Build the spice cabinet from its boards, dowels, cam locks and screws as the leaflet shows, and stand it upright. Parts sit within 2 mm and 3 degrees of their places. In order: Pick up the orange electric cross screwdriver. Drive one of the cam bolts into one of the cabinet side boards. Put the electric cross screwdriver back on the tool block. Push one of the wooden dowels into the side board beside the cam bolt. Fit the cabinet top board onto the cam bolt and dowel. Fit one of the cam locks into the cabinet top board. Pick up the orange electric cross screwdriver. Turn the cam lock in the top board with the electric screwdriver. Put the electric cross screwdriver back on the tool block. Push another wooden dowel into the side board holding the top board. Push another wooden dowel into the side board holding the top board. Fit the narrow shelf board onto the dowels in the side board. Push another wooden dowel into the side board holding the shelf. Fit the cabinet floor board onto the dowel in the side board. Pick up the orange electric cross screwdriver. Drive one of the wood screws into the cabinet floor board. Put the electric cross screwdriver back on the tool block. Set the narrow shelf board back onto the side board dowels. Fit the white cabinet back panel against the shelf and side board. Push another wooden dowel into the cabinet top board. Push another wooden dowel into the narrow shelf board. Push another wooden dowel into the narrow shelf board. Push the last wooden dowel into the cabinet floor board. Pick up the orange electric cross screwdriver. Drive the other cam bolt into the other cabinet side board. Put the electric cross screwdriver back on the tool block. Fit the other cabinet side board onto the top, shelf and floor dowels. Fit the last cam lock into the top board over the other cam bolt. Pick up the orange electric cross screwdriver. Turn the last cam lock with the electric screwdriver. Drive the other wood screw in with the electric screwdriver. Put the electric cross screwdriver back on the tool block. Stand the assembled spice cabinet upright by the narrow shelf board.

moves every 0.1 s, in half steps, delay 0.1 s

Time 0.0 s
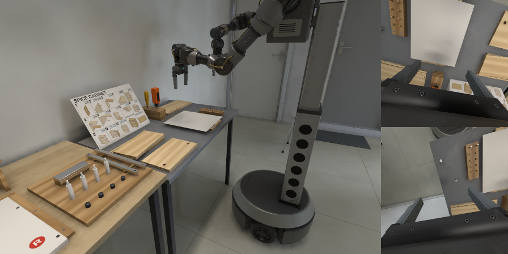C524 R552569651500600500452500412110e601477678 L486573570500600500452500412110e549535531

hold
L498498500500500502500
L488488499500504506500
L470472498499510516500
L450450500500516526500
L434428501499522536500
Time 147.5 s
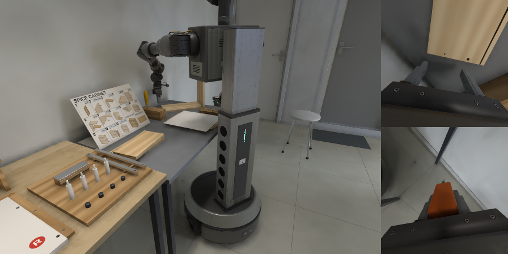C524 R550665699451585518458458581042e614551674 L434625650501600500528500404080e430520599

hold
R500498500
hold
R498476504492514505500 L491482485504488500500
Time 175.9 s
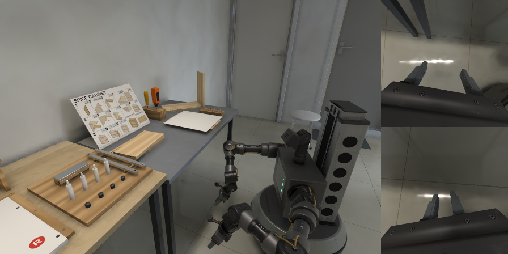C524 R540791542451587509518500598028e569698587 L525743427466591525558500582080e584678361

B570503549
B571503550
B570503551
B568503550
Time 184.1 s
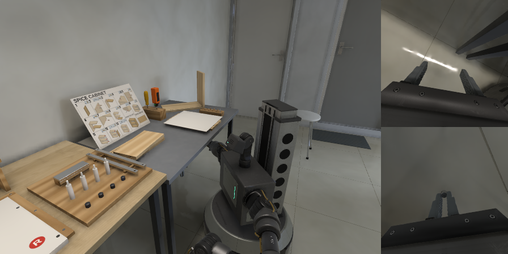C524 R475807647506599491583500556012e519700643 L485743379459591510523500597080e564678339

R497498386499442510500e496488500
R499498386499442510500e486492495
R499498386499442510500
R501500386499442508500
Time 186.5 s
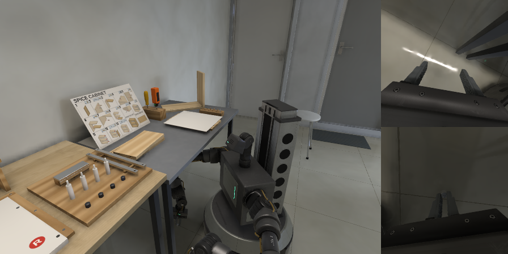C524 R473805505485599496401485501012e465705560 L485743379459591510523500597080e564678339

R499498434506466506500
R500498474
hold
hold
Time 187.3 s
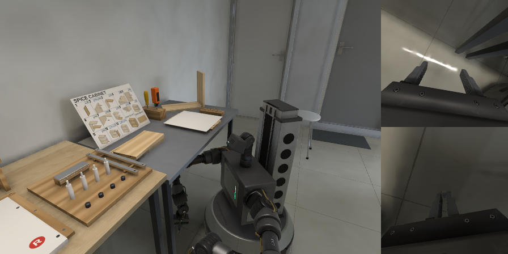C524 R475805495483598497403483481012e467703544 L486743380459591510524500597080e565678339

B463501474
R500500502 L498498502 B454501468
B446502463
B440502458
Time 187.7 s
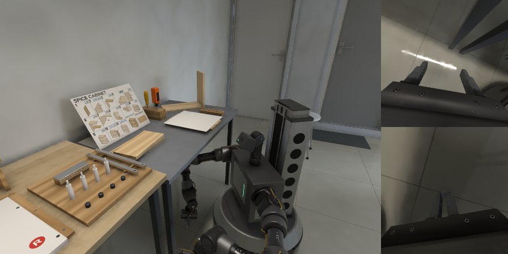C524 R492805508483598498402483489012e485703556 L493743392460591514532500595080e568678344

B435503456
B432503453
B430503451
B429503452
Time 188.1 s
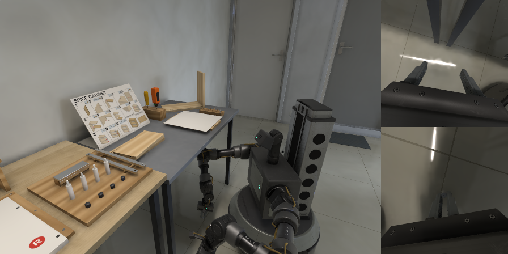C524 R522805525482598501402482503012e521703573 L507743410462591519545500590080e574677352

B429503451
B432503453
B435503455
B440503459
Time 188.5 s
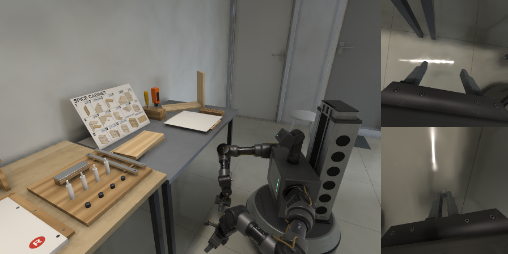C524 R556805538483598503403482517012e562703586 L525743426465591524557500582080e583677360

B448502464
B455502470
B462501475
B472501482
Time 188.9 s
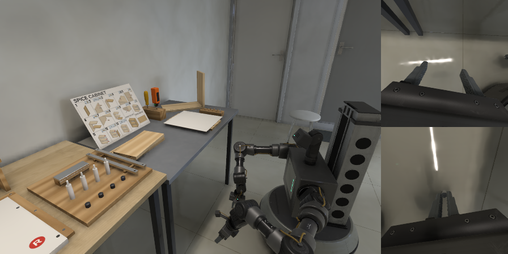C524 R581805545483598505405482527012e595703592 L539743437468591528565500576080e590677365

R498500498 L502502498 B482501488
B491500494
L500500498
hold
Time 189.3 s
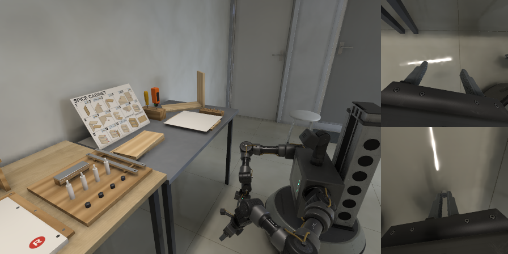C524 R589805545483598505406482530012e607703593 L544743439469591528567500574080e594678366

hold
hold
hold
hold
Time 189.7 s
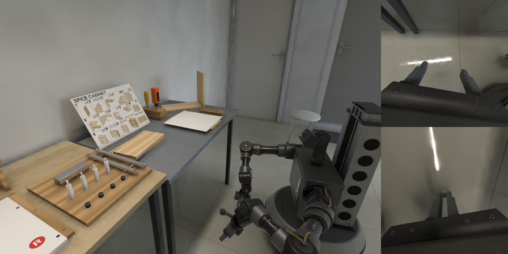C524 R589805545483598505406482530012e607703593 L544743439469591529567500574080e594678366

hold
hold
R500498500 L500498500
R500494500 L500494500
R500488500e500488500 L500488500e500488500
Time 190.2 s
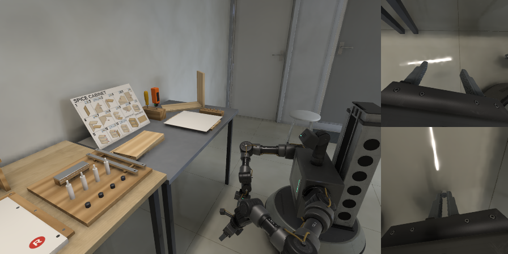C524 R589805546483598505406482530012e607703593 L544743439469591529567500574080e594678366

R500480500e500480500 L500480500e500478500
R500474500e500472500 L500472500e500470500
R500468500e500468500 L500466500e500466500
R500460500e500460500 L500460500e500462500
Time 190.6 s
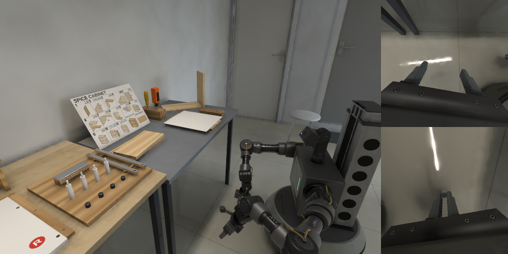C524 R589800546483598505406483530012e607699593 L544738439469591529567500574080e594674366

R500452500e500454500 L500454500e500458500
R500446500e500450500 L500448500e500454500
R500450500e500452500 L502450500e500454500
R500450500e500452500 L500450500e500452500
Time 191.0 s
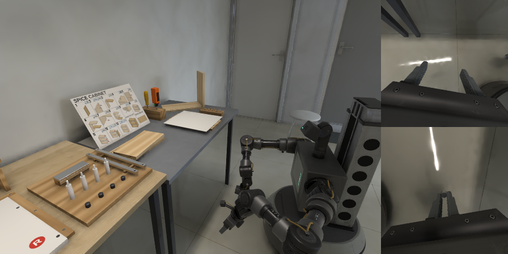C524 R589790545483598505406482530012e607690593 L544728439469591529567500574080e594665366

R500456500e500454500 L500454500e500454500
R500456500e500454500 L500454500e500454500
R500454500e500454500 L500454500e500452500
R500450500e500452500 L500452500e500452500
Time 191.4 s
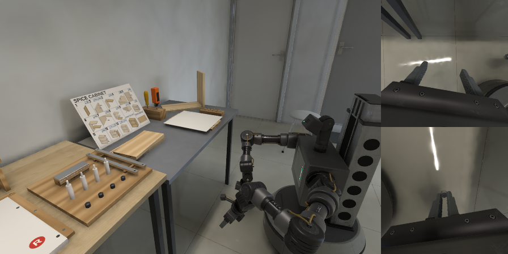C524 R589780546483598505406483530012e607680593 L544718439469591529567500574080e594655366

R500452500e500452500 L500452500e500452500
R500452500e500452500 L502452500e500452500
R500452500e500452500 L500452502e500452500
R500456500e500456500 L500456500e500456500
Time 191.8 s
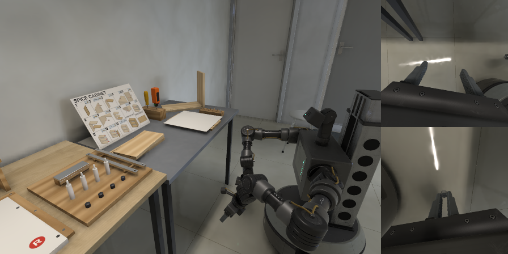C524 R589770545483598505406482530012e607670593 L544708439469591529567500574080e594645366

R500456500e500456500 L500454500e500456500
R500456500e500456500 L500456500e500456500
R500458500e500458500 L500458500e500458500
R500460500e500460500 L500460500e500460500
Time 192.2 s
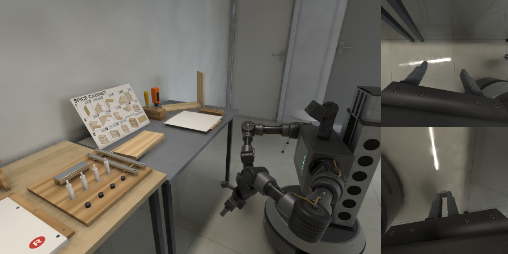C524 R589761545483598505406482530012e607661593 L544699439469591529567500574080e594636366

R500460500e500460500 L500458500e500460500
R500458500e500458500 L500458500e500458500
R500458500e500458500 L500460500e500458500
R500456500e500456500 L500456500e500458500
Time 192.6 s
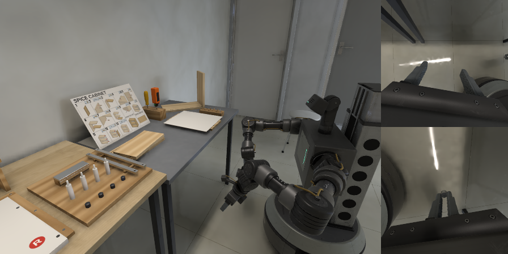C524 R589753545483598505406482530012e607652593 L544690439469591529567500574080e594627366

R500458500e500458500 L500456500e500458500
R500458500e500460500 L502458500e500458500
R500458500e500458500 L500458500e500458500
R500458502e500458500 L500458500e500458500
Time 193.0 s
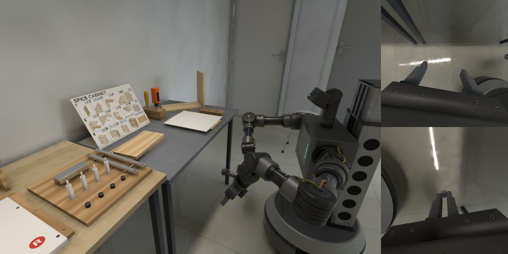C524 R589744545483598505406483530012e607644593 L544682439469591529567500574080e594619366

R502458500e500458500 L500458502e500458500
R500460500e500460500 L500462502e500460500
R500462500e500462500 L500462500e500462500
R500464500e500464500 L500462498e500464500
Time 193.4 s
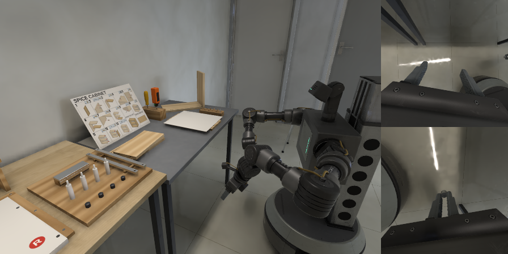C524 R589735546483598505406482530012e607635593 L544673439469591529567500574080e594610366

R500462500e500462500 L500460500e500462500
R500462500e500462500 L502462500e500462500
R500460500e500462500 L500462500e500460500
R500458500e500460500 L500458500e500460500
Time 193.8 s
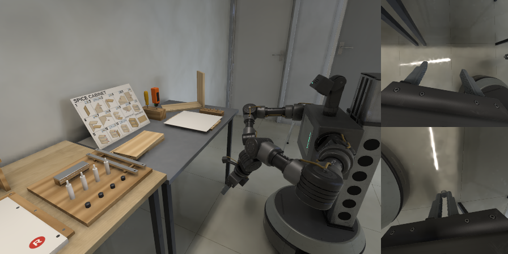C524 R589728545483598505406483530012e607627593 L544665439469591529567500574080e594602366

R500460500e500460500 L500460502e500460500
R500462502e500462500 L500462500e500462500
R500464500e500464500 L500464500e500462500
R500466500e500464500 L500464500e500464500
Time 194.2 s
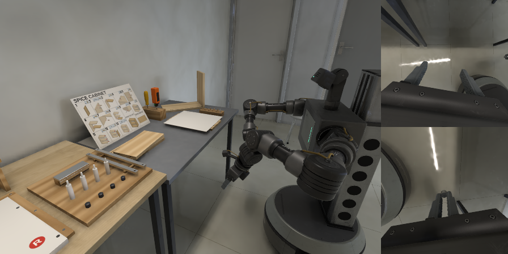C524 R589719546483598505406482530012e607619593 L544657439469591529567500574080e594594366

R500472500e500470498 L500470500e500468500
R500478500e500476500 L500478500e498472500
R500484500e500484500 L500486500e498478500
L502492500e500490500
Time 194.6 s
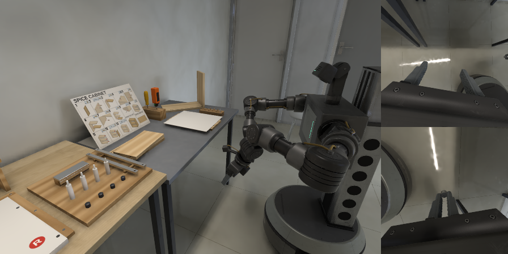C524 R589714546483598505406483530012e607613593 L544652439469591529567500574080e594587366

hold
L500498500
hold
hold
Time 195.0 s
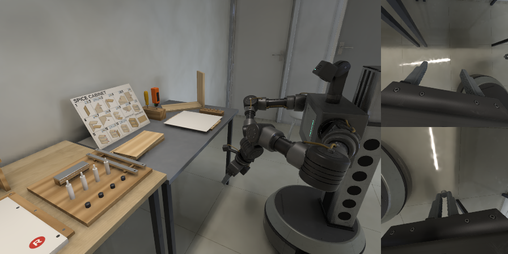C524 R589714546483598505406482530012e607612593 L544651439469591529567500574080e594586366

hold
R500496500 L500496500
R500490500e500490500 L500490500e500492500
R500482500e500482500 L500482500e500484500
R502476500e500474500 L500476500e498474500
R502470500e500470500 L500470500e500468500
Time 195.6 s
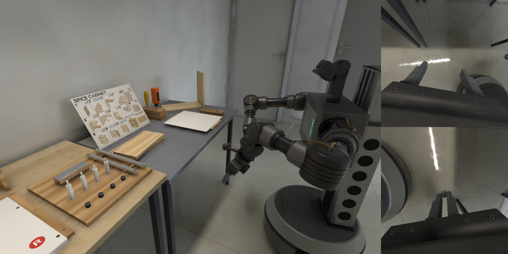C524 R589712546483598505406482530012e607610593 L544649439469591529567500574080e594584366

R500462500e500464500 L500462500e500462500
R500456500e500458500 L502456500e500460500
R500448500e500448500 L500448502e500452500
R500446500e500448500 L500446500e500450502
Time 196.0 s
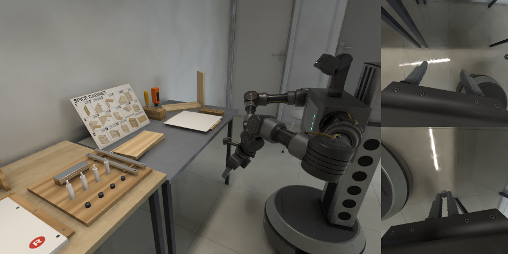C524 R589704546483598505406482530012e607602593 L544642439469591529567500574080e594577366

R500448500e500450500 L500446500e500452500
R500452500e500452500 L502450500e500454500
R500452500e500452500 L502454500e500452500
R500450500e500450500 L500452500e500450500
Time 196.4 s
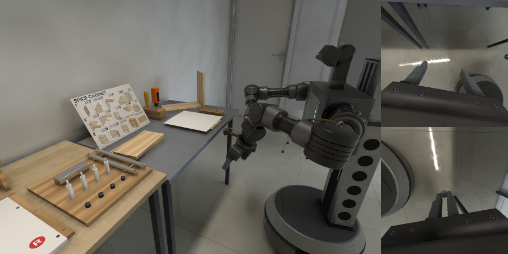C524 R589693545483598505406482530012e607592593 L544631439469591528567500574080e594567366

R500452500e500452500 L500452502e500452500
R500454502e500454500 L500452502e500454500
R500458500e500458500 L500456500e500458500
R500458500e500458500 L500458500e500458500
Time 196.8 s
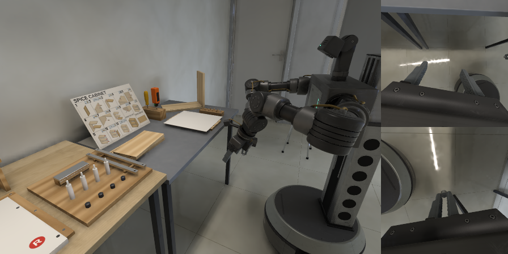C524 R589684545483598505406482530012e607582593 L544622439469591529567500574080e594557366

R502460500e500460500 L500462500e500460500
R500460500e500460500 L500460500e500460500
R500460500e500460500 L500460500e500460500
R500458500e500460500 L500458500e500460500
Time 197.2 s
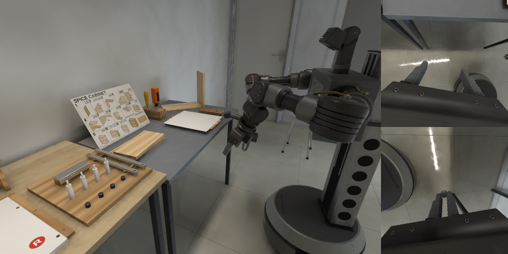C524 R589675545483598505406482530012e607574593 L544613439469591529567500574080e594548366

R500458500e500458500 L500458500e500460500
R500458500e500458500 L500458500e500460500
R500460500e500460500 L500460500e500460500
R500464500e500462500 L500462500e500460500
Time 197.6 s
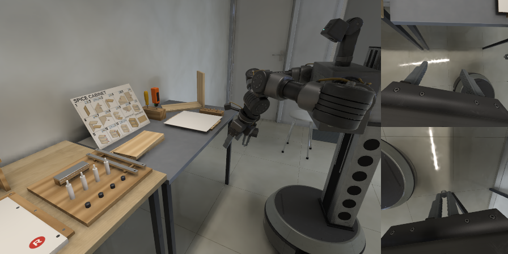C524 R589667545483598505406482530012e607565593 L544605439469591529567500574080e594540366

R500460502e500460500 L500458500e500458500
R502458500e500458500 L502458500e500458500
R500454500e500456500 L502456500e500456500
R500456500e500456500 L500456500e500456500
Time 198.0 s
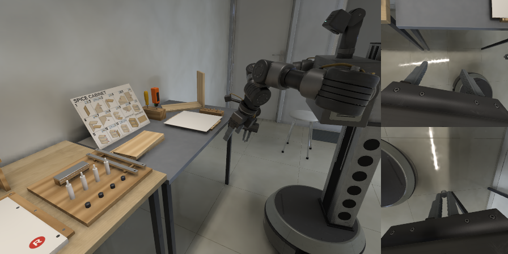C524 R589658546483598505406482530012e607557593 L544596439469591529567500574080e594531366

R500456500e500456500 L500456500e500456500
R500456500e500456500 L500456502e500456500
R500458500e500458500 L500458502e500458500
R502462500e500462500 L502462500e500462500
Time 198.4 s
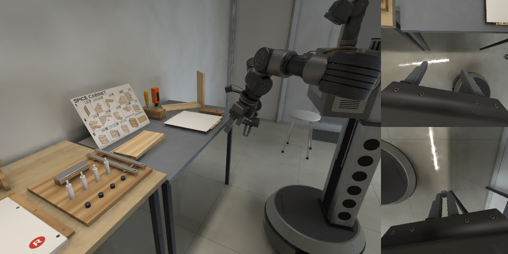C524 R589649545483598505406482530012e607547593 L544586439469591529567500574080e594522366

R500462500e500462500 L500462500e500462500
R500460500e500460500 L500460500e500460500
R500460500e500460500 L500460500e500460500
R500458500e500458500 L500458500e500460500
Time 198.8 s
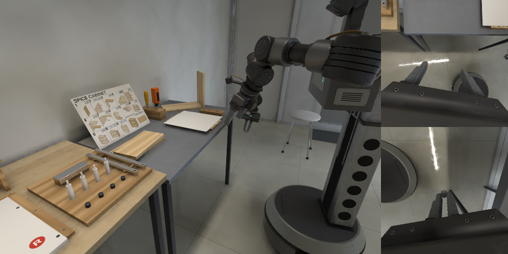C524 R589641545483598505406483530012e607539593 L544579439469591529567500574080e594514366

R500460500e500460500 L500460500e500460500
R500460500e500460500 L500458500e500460500
R500460500e500460500 L500458500e500460500
R500460502e500460500 L502460500e500460500
